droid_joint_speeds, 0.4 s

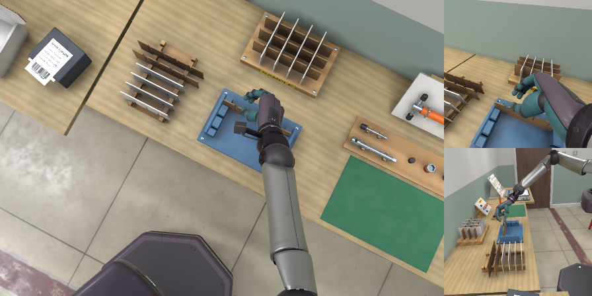R joints 23 73 57 87 -45 10 18, 615 275 128, -17 52 -84, 91 41 6, 14, tips 15 32 125, 24 61 126, 7 61 125, -9 41 66, -21 39 60. Torso joints 746. Camera 383 78 1389, 8 12 -99, 77 -64 -1

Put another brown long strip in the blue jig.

[-0.88, -0.26, -0.55, -0.18, 0.34, -0.25, 0.49, 0.86, 0.000, 0.000, 0.000, 0.000, 0.000, 0.000, 0.000, 0.000, 0.000, 0.000, 0.000, 0.000, 0.000, 0.000, 0.000, 0.000]
